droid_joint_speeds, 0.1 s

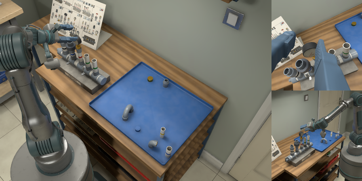R joints -56 5 122 -78 51 -27, 467 308 328, 85 -10 -51, -41 -74 -53, 45. Torso joints 96. Base. Camera -138 -607 1209, 48 40 -78, 65 -76 1

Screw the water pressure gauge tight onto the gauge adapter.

[0.02, 0.18, -0.42, 0.64, 0.31, -0.09, 0.50, 0.000, 0.000, 0.000, 0.00]
